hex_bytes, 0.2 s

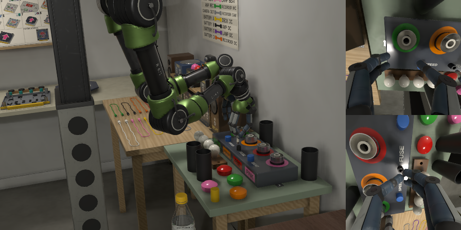R 223 592 1587, -18 98 -8, -90 -19 -40, 0, tips 0 -8 145, 12 8 147, -12 7 147. L 213 586 1759, 0 100 0, 24 0 -97, 57, tips 0 37 146, 12 -36 146, -12 -36 147. Base. Camera 713, -2 30 95, 100 6 0

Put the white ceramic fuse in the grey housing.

8057DB81C800800800FEE8008008008008008008008008008008008008008008008BF800800800800800800800800800800800800
